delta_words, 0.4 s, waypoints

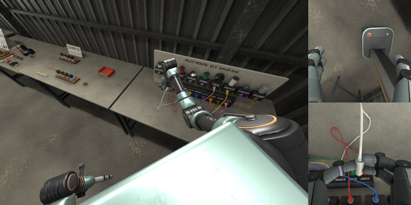R 98 580 550, 5 99 11, -92 0 40, 6, tips 0 -13 129, 12 10 131, -12 11 131. L -301 667 -20, 1 100 0, 93 -1 36, 126, tips 0 75 145, 12 -74 147, -12 -74 147. Base. Head -26 53. Camera 798, 0 80 60, 100 0 0

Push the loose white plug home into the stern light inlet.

R up 2 near 4 tipaway 0 close 6t500524480i500478485m500478485 L near 3 tipaway 0 B538482516
